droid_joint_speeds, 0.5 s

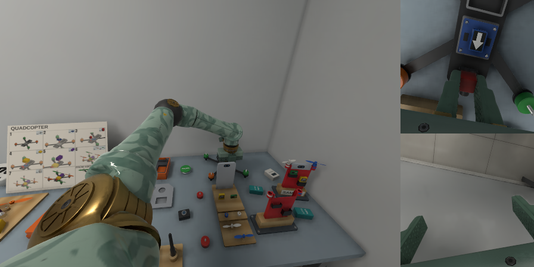R joints 148 81 -133 124 -117 107 -173, 396 -381 137, 0 0 -100, 0 100 0, 110. L joints -54 123 40 80 130 -75 -80, 538 459 43, 0 0 -100, 91 -40 0, 19. Torso joints 236. Base. Head 60 26. Camera 154 78 502, 45 78 -44, 86 -50 0

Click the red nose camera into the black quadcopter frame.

[0.01, 0.02, 0.00, 0.01, -0.01, 0.01, -0.01, 0.00, 0.08, 0.00, -0.05, 0.04, 0.02, -0.02, 0.02, 1.00, 0.000, 0.000, 0.000, 0.000, 0.00, 0.00]
